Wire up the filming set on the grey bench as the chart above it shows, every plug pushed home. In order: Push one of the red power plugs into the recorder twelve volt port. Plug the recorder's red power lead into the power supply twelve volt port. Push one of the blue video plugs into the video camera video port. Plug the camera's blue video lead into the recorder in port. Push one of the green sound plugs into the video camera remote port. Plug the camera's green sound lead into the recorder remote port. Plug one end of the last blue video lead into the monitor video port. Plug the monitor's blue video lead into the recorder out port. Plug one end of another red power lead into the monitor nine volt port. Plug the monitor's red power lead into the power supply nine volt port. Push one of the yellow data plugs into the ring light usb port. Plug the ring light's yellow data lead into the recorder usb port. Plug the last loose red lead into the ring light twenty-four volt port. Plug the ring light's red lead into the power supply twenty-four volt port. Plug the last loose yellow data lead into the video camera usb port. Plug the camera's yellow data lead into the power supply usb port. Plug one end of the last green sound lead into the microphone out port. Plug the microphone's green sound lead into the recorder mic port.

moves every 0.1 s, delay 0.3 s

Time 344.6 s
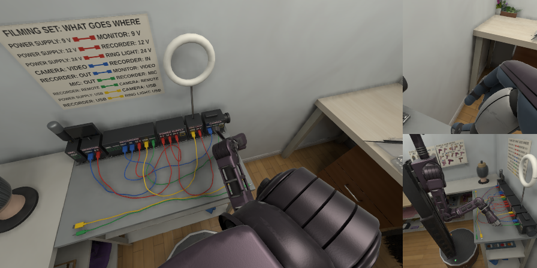C552 R541640358488582556592488537015t512520604i513558605m505536562r491534555l482533550e546625263 E465552

R501509465480466465500e529491477
R502508463479465464500e529488476
R502506462479465465500e528486477
R503504464480466467500e527485479
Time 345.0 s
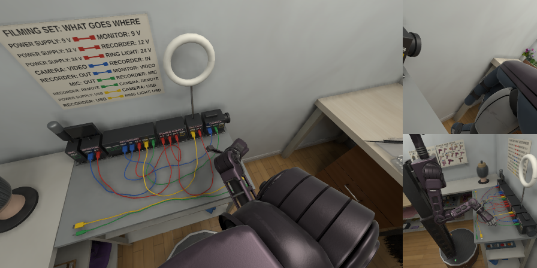C552 R542643346508594534559468574015t512520604i513558605m505536562r491534555l482533550e555623255 E465552

R503504467482469470500e524486482
R503502472485474474500e520487485
R502500478488479479500e515488488
R501500484492484485500e511491492
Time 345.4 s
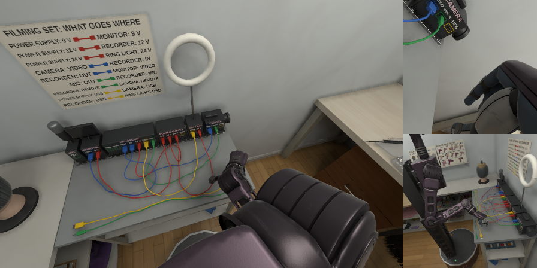C552 R545645330542588521500478597015t512520604i513558605m505536562r491534555l482533550e567617246 E465552

R500500491495491492500e507495496
R499500497498497497500
hold
hold
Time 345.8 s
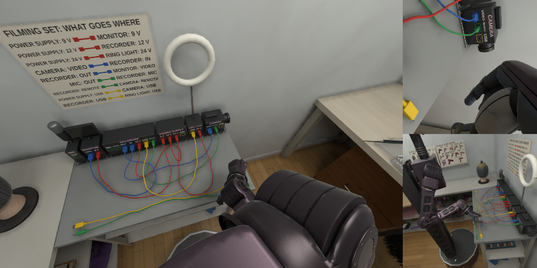C552 R547645321559577523468496595015t512520604i513558605m505536562r491534555l482533550e574612241 E465552

R499500500
hold
R500507501500499500500
R502518503500498500500
R503530505500496500500
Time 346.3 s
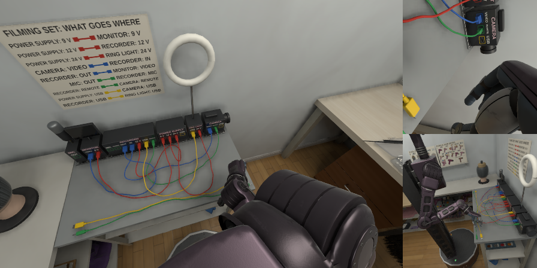C552 R547645321560576523467497594015t512520604i513558605m505536562r491534555l482533550e575612240 E465552

R504539506500495500500
R503539505500496500500
R502532503
R500524501500499501500
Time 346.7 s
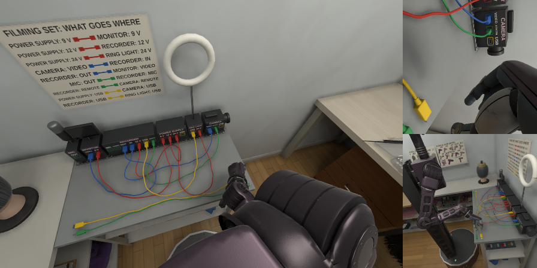C552 R548652322560576525464497593015t512520604i513558605m505536562r491534555l482533550e575612240 E465552

R499517500t500501500i500498500
R499510499t500505500i500495500
R499505500i500494500
Ri500494500
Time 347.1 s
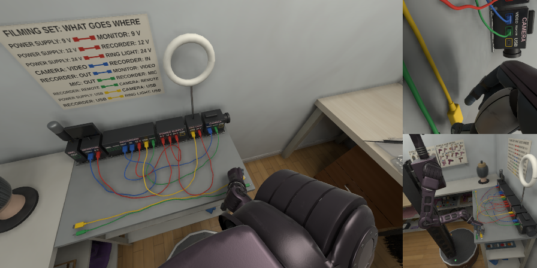C552 R549667324558577527461497592015t512520604i513558605m505536562r491534555l482533550e574613241 E465552

Rt502505500i501494500
Ri501493500
Rt501505500i501492499
Rt501502499i501494498
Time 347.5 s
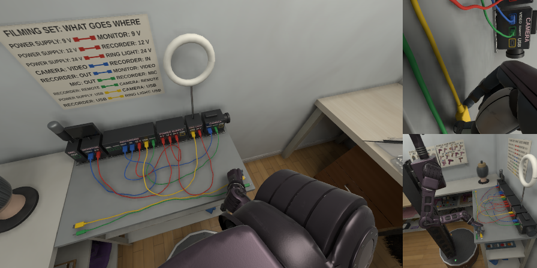C552 R549669324558577527461497592009t511523604i513554606m505536562r491534555l482533550e573613242 E465552

Rt502507498i502490497m500500499r500500499l500500499
Rt502510497i502488496m500500497r500500497l501500498
Ri502489496
Ri502488496m500500497l501500498
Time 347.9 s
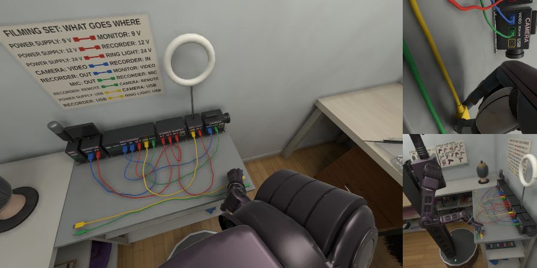C552 R549669324558577528461497592006t511525605i513551606m505536562r491534555l482533550e573613241 E465552

R500499499t502511497i502487496m500500497r500500498l501500498
R499491499t502513496i502486495r500500498e507497502
R498480499500498499500t502511497i502488496m500500497r500500498l500500498
R495471497500491499500t501508498i501492497r500500498l500500498
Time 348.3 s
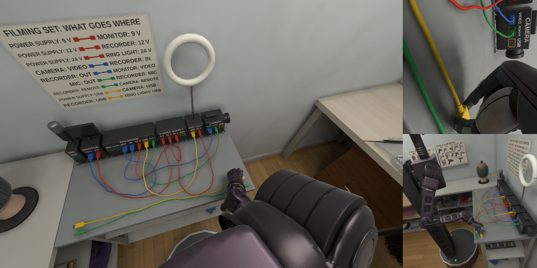C552 R549669324558577528461497592005t512526604i513550606m505537559r492534553l482533547e573613241 E465552

R493467496500485500500t501506499i501494498m500500498
R491466496500482500500t501507498i501493498r500501499l500501499
R491468499500482500500t501509498i502491498r500501499
R491473504500481500500t501511497i502490497m500501499
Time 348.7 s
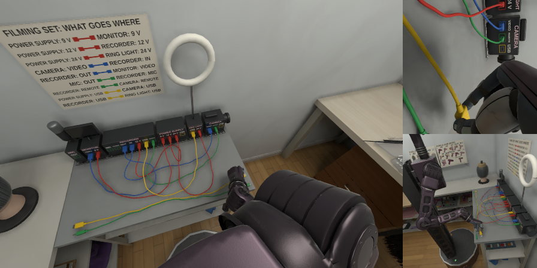C552 R548660323556576532453497588006t512525604i513550606m505537556r492534550l482533545e578610242 E465552

R493479510500481500500t501511497i502489496r500501499l500501499
R494485517500481500500t501510497m500501498r500501498
R495490523500481500500t500507498i500493498m500500499r500501499
R495495528500481500500t501507498m500499501l500500501
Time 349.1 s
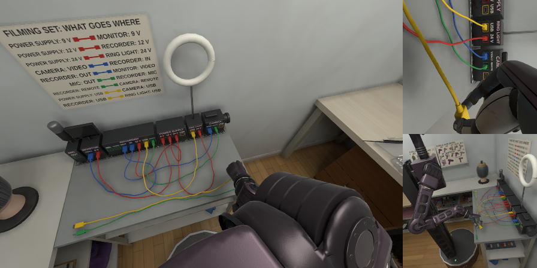C552 R545648323547577544434497575006t512525604i514550606m505537555r492535549l482534544e591601246 E465552

R496498532500481500500m500499502r500500501l500499501
R497500535500481500500
R497502536500481500500t501508498i502490497
R497502536500481500500t501509498i502489497m500500499
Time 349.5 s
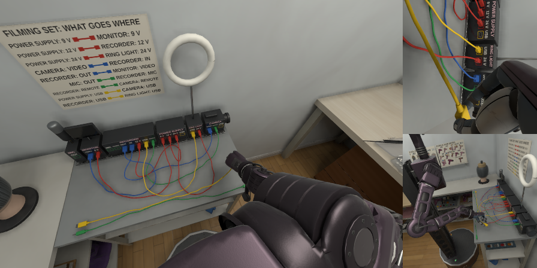C552 R542644334531577557414497551006t512525604i513551606m505537554r492536548l482535544e601591262 E465552

R497501536500481500500t501511497i502488496m500501499r500500499l500501499
R497501535500481500500t501512497i502487496m500501498
R496501535500481500500t501514496i502486495r500501498
R496502534500482500500
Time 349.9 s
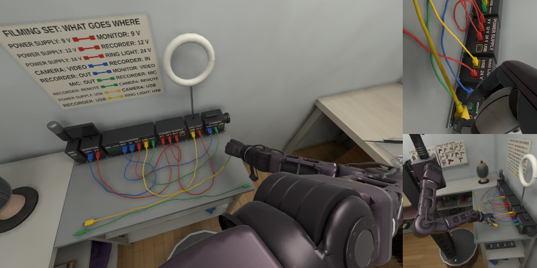C552 R540645349514576563403497525006t512525604i513550606m505537555r492536549l482534545e605580282 E465552

R497503532500483500500l500500499
R498506530500485500500t502513496
R498509528500486500500e481508522
R497514525500486500500
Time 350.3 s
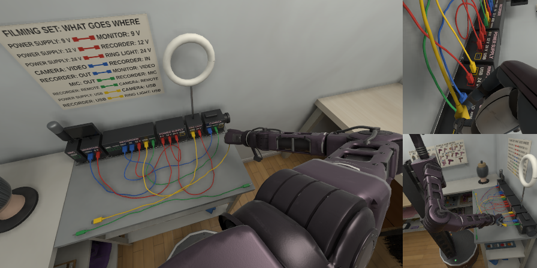C552 R538645362499576565400497501006t512526604i513550606m505538553r492536547l481535544e601571300 E465552

R495521522499488500500t501511497i502488496
R494522520500490500500
R493517517500493499500
R495510513t501509498i501490497
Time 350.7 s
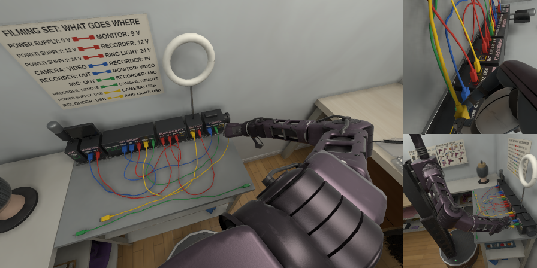C552 R537651376483576563403497478006t512526604i513550606m505538553r492536547l481535543e592573310 E465552

R497504507500499500500l501500500
Rt501507498i501493498r500499501l501500501
Rm500499502r500499502
Rl500499502
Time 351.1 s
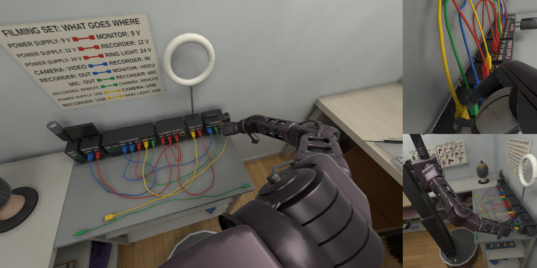C552 R535657382479577561405497470006t512525605i513550606m505538553r492536547l481535543e582582314 E465552

R499499499
R498498502499501499500m500500501r500500501
R498497505498502499500
R498497505498502499500
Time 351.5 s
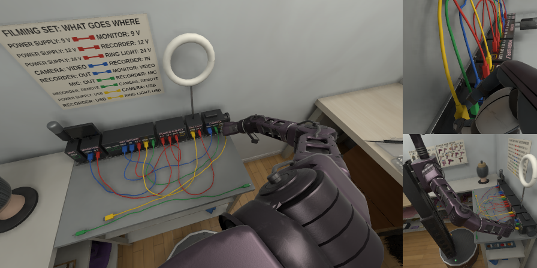C552 R534657382478577561405497469006t512525604i514550606m505537555r492535549l482534544e581583315 E465552

R498498504
R498499504
R498499503
R498499502m500500501
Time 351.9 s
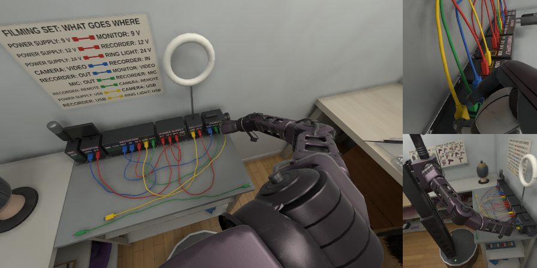C552 R534657384480578559404497471006t512525604i514550606m505537555r492535549l482534545e580583316 E465552

Rt500508498i501491497
Rt499509498i501489496m500500499
Rt499510497i501488496r499500499l500501499
Rt499511497i502487496m500500498r499500498
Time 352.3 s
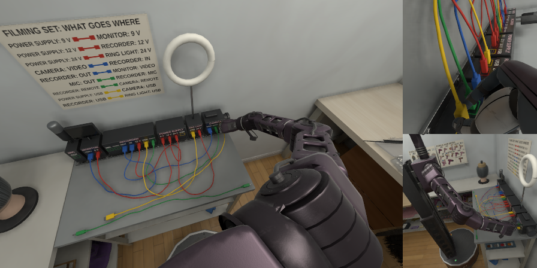C552 R533656385480578559404498471006t513526604i514551606m505537556r492535549l482534545e579583317 E465552

R499499502t500517494i503482493
R499500504t501525490i505473487
R499500505t502529487i506470484m500501499
R499499507500500500500l501500499
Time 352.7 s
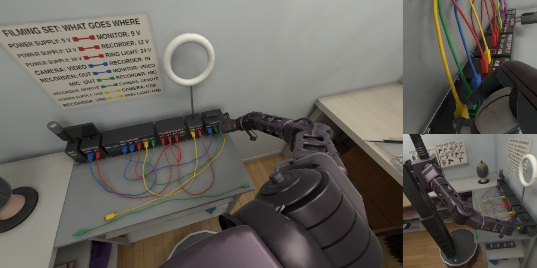C552 R533657385480578559404498471005t513526604i513551606m505537555r491535548l481535544e579583317 E465552

R499499508t500527488r500501499
Rm500500499
hold
hold
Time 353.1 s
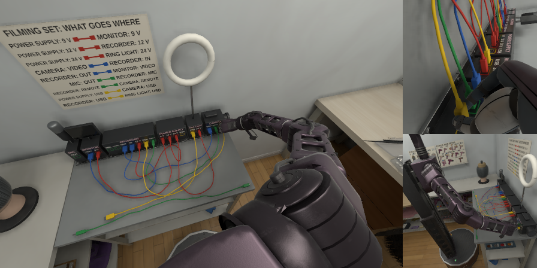C552 R533657387480579558404497471004t515528604i513551606m506538553r491535548l482535543e578583318 E465552

R499500502
R500499498
R501499495
R501499493
R499499493t500524490i505472486
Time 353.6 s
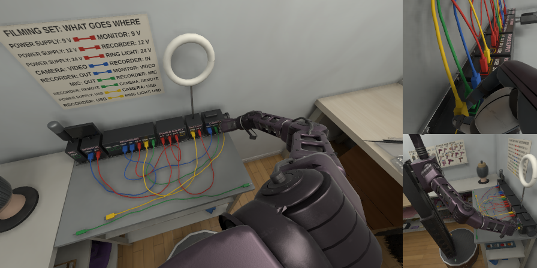C552 R533657386480579558404497471004t515528604i513551606m506538553r491536547l482535543e578583318 E465552

Rt501516495i504480492
Rt502512497i502484494
Rt504512497i503484494
Rt505514496
